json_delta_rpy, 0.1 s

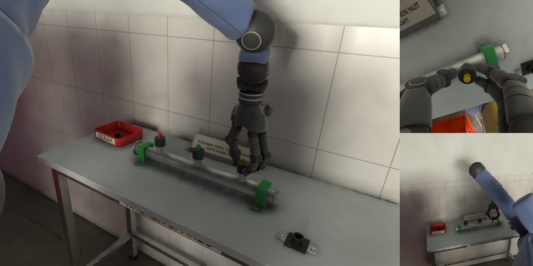R 466 -747 906, 0 0 -100, -97 -26 0, 35, tips 0 -29 177, 15 28 178, -15 28 178. Base. Camera -159 -408 1293, 87 -29 -40, -30 -95 4

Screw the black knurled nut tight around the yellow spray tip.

{"arm": {"rotation": {"roll": -0.1, "pitch": 0.1, "yaw": 10.7}}}
